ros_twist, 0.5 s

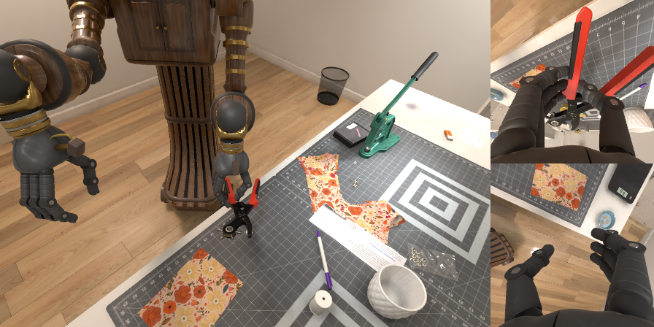R 773 -43 312, 27 22 -94, 94 -27 20, 58, tips 0 -39 145, 23 37 146, 0 37 146, -23 37 146. L 623 244 133, 31 2 -95, -26 96 -7, 10, tips 0 15 144, 23 -12 146, 0 -13 147, -23 -15 146. Camera 1069 260 740, -69 3 -73, -1 100 4

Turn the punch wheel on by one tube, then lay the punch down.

right_twist: {linear: {x: -0.040, y: -0.006, z: -0.184}, angular: {x: 0.30, y: 0.24, z: -1.02}}
right_gripper: {position: 0.061}
right_thumb: {thumb_x: 0.000, thumb_y: 0.000, thumb_z: 0.000}
right_index: {index_x: 0.000, index_y: 0.000, index_z: 0.000}
right_middle: {middle_x: 0.000, middle_y: 0.000, middle_z: 0.000}
right_ring: {ring_x: 0.000, ring_y: 0.000, ring_z: 0.000}
left_twist: {linear: {x: 0.095, y: -0.191, z: -0.009}, angular: {x: 0.07, y: 0.00, z: -0.98}}
left_gripper: {position: 0.000}
left_thumb: {thumb_x: 0.000, thumb_y: 0.000, thumb_z: 0.000}
left_index: {index_x: 0.000, index_y: 0.000, index_z: 0.000}
left_middle: {middle_x: 0.000, middle_y: 0.000, middle_z: 0.000}
left_ring: {ring_x: 0.000, ring_y: 0.002, ring_z: -0.002}
